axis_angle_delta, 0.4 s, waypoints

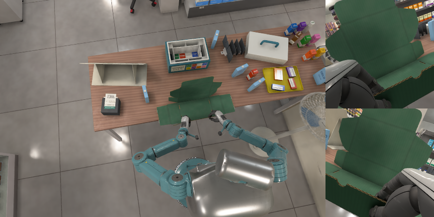R 462 -85 837, 22 43 -88, 97 3 26, 0, tips 15 39 125, 21 54 126, 4 54 125. L 459 67 836, 25 -42 -88, -97 -3 -26, 0, tips 15 -36 125, 21 -50 125, 4 -51 124. Base. Camera 134 309 2278, 29 -5 -96, -15 -99 0

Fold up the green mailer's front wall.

right position: 0.0 0.0 0.0; gripper: 0.6; thumb: 0.0 -0.4 0.0; index: 0.0 0.3 0.0; middle: 0.0 0.3 0.0
left position: 0.0 0.0 -0.1; rotation: 0.61 -0.09 -0.79 0.1; gripper: 0.5; thumb: 0.0 0.4 -0.1; index: 0.0 -0.5 0.1; middle: 0.0 -0.5 0.0
